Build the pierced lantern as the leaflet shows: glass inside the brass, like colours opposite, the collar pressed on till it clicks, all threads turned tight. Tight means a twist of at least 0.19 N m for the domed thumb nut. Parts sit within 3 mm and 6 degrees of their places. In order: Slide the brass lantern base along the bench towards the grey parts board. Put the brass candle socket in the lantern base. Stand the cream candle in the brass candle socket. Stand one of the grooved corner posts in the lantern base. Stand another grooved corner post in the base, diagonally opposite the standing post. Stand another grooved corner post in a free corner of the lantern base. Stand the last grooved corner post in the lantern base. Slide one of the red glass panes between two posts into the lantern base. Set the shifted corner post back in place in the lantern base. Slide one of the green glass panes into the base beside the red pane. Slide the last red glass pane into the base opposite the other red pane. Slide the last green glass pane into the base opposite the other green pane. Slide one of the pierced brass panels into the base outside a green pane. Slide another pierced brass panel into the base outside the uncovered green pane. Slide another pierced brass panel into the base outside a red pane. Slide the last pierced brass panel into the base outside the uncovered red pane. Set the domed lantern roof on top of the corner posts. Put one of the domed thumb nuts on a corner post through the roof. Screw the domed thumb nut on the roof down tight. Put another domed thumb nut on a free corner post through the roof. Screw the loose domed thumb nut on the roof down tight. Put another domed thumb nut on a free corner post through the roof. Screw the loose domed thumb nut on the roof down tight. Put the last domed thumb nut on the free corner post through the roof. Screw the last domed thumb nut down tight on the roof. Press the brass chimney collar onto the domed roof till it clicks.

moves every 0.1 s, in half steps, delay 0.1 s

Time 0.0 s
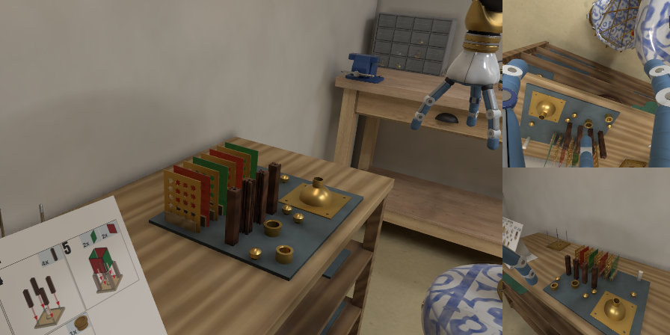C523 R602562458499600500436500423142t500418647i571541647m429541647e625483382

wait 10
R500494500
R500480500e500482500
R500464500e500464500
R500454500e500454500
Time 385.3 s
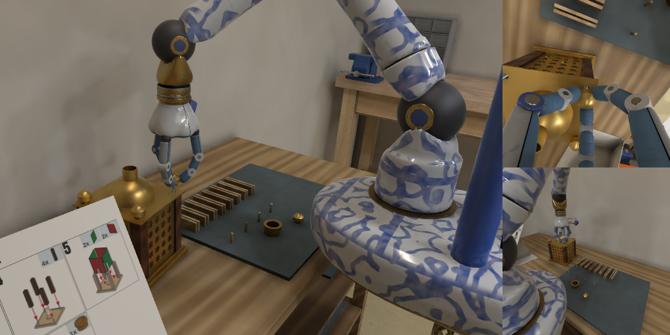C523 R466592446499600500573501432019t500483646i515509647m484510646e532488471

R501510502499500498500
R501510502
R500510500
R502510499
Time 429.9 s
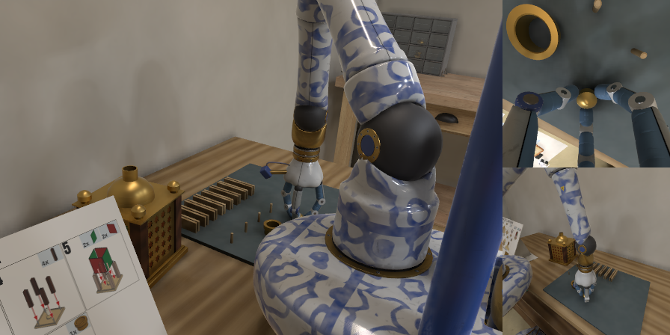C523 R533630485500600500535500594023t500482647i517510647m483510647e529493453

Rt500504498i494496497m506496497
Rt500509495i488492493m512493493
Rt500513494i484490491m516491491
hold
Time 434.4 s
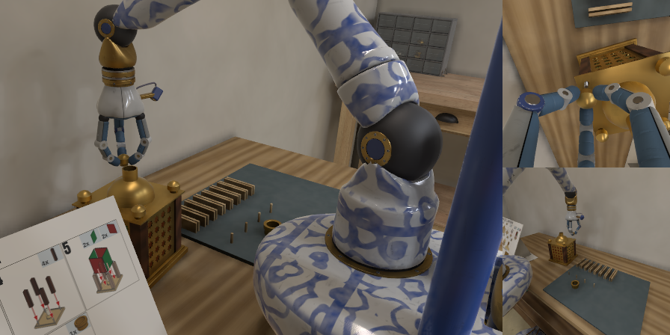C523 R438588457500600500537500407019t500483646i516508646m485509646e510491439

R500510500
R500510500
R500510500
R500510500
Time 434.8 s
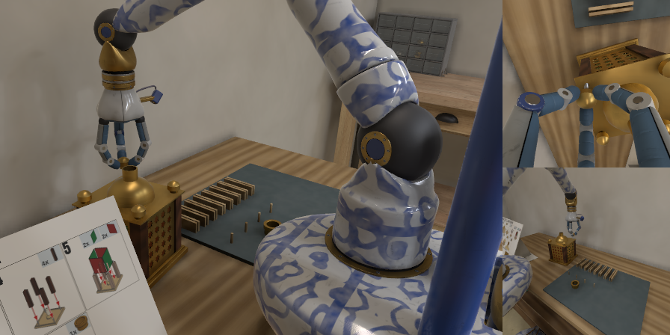C523 R438590457500600500537500407019t500483646i516508646m485509646e509492439

R500510500
R500510500
R500510500
R500510500t500512494m514492493
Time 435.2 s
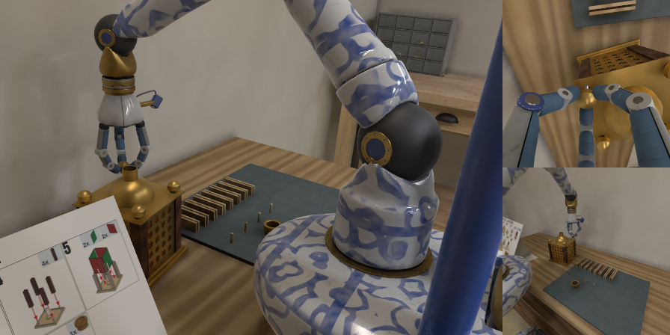C523 R438593457500600500537500407019t500483646i516508646m485509646e508493440

R500510500
R500510500
R500510500
R500510500
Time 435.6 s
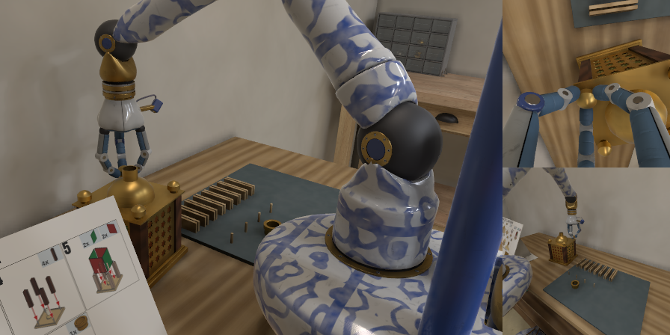C523 R438595457500600500537500407019t500483646i516509646m485509646e508494440

R500510500
R500500500
R500498500
hold
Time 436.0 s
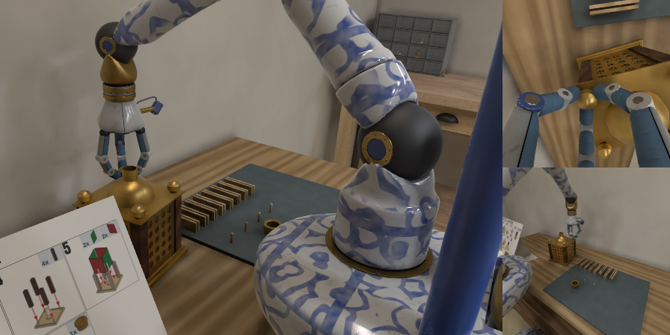C523 R438595457500600500537500407019t500483646i516509646m485509646e508494440

hold
hold
hold
R500500500500534500500
R500500500500570500500
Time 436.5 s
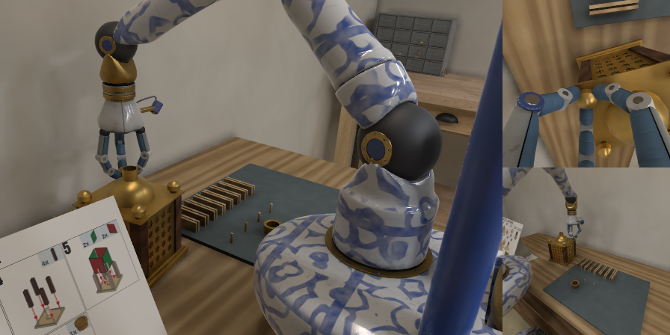C523 R438595457500600500535500406019t500483646i516508646m485509646e508494440

R500500500500596500500
R502500499500612500500
R502500499501620502500
R502500499501622502500
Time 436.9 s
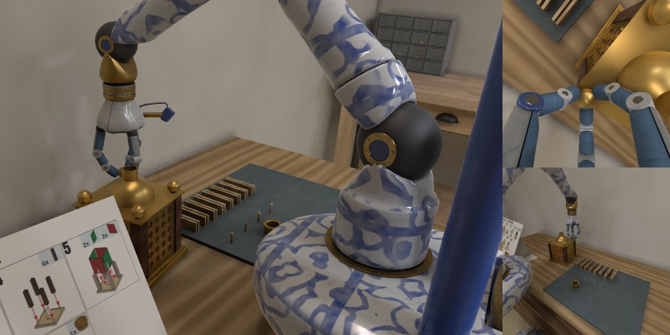C523 R438595457500600500453500412019t500483646i516508646m485509646e505492434

R499500498500622500500
R499500498500622500500
R499500498500620500500
R499500498500620500500
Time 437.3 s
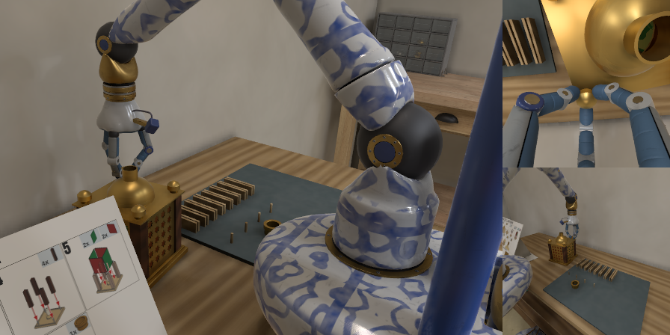C523 R438595457500600500402500482019t500483646i516508646m485509646e502491428

R499500498500622500500
R499500498500622500500
R499500498501622502500
R499500498501622502500i485492492m514491492
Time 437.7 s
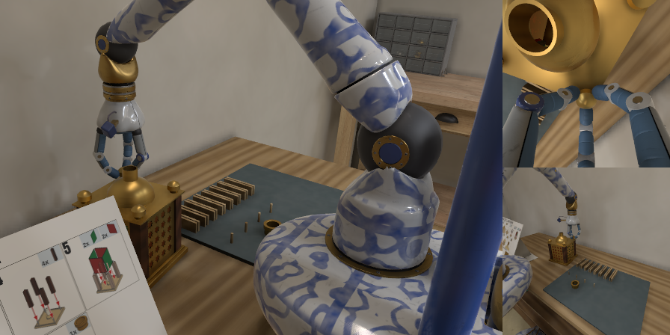C523 R438595457500600500425500566019t500483646i516508646m485509646e498491422

R499500498500620500500
R499500498500620500500
R500500500500622500500
R500500500500622500500
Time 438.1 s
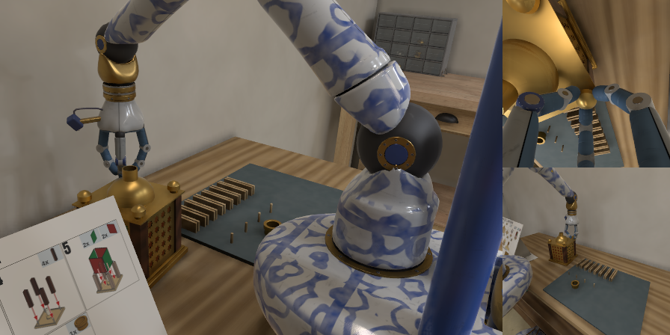C523 R438595457500600499504501600019t500483646i515509646m484508646e495491417

R500500500502622499500
R500500500502622499500
R500500500501622502500
R500500500501622502500
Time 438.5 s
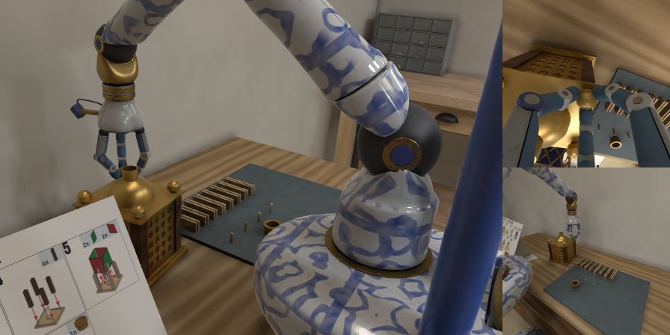C523 R438595457500600500581500559019t500483646i515509646m484509646e491493411

R500500500500620500500
R500500500502620499500
R500500500502622499500
R500500500500614500500
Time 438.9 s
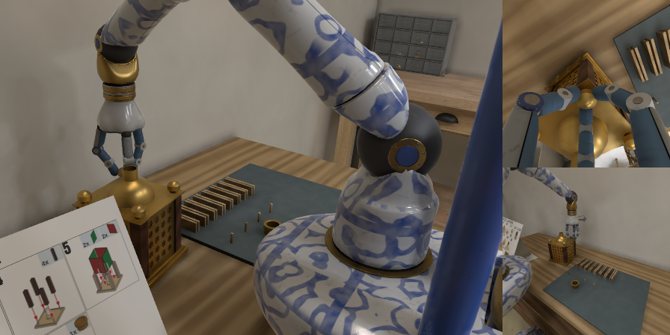C523 R438595457500600500597500474019t500483646i515509646m484508646e488496405

R500500500500572500500
hold
hold
R500500500500500500500
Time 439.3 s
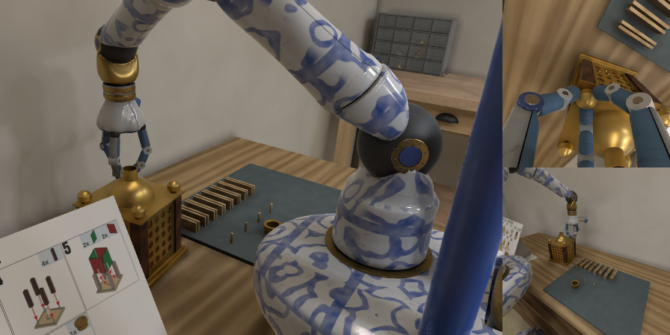C523 R438595457500600500583500445019t500483646i515509646m484509646e486497403

hold
R500500500500498500500t500509496i489493494m511494494
R500500500500486500500t500503499i496497498m504498498
R500500500500468500500t500499500i501500500m499500500
R502500499500432500500t500499500i501500500m499501500
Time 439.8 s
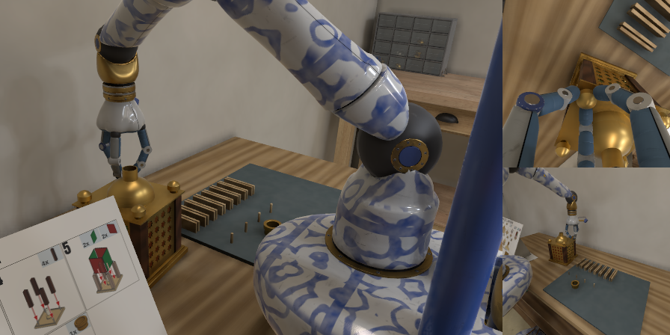C523 R438595457500600500589500455021t500482646i516510646m483509646e487497404

R500500500500398500500t500498500i501500500m499501500
R500498500500382500500i501500500m499501500
R500498500500380500500m499501500
R500498500500380500500
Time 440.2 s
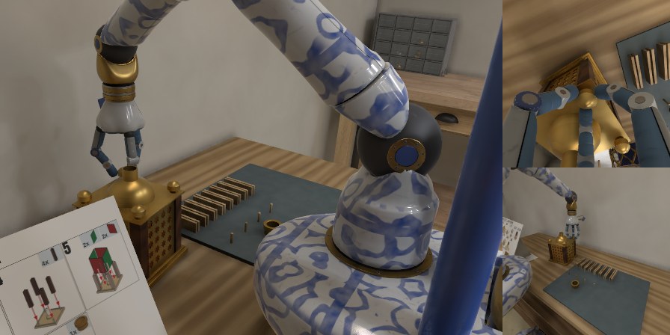C523 R438595457500600500594500533025t500480646i518510647m482510646e490494409

R501500502499378498500
R501500502499378498500i501500500
R500498500498380501500
R502498499498378501500t500499500
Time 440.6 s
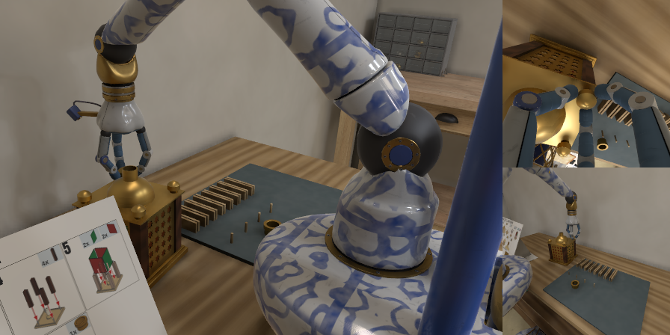C523 R438595457500600500533500594025t500480646i518510647m482510646e494492415

R500498500499378498500i501501500m499501500
R500500500499380498500t500498500
R500500500500380500500
R500498500498378501500
